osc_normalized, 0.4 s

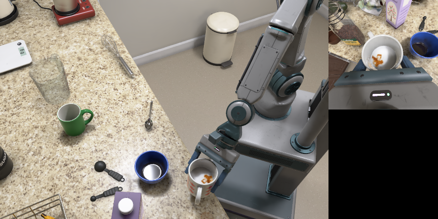R 238 489 91, 25 67 -70, 94 -35 0, 82. Camera 212 889 921, 20 -58 -79, -94 -33 0

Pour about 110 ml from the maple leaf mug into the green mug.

[0.211, -0.006, 0.164, 0.008, 0.003, -0.131, -0.30]
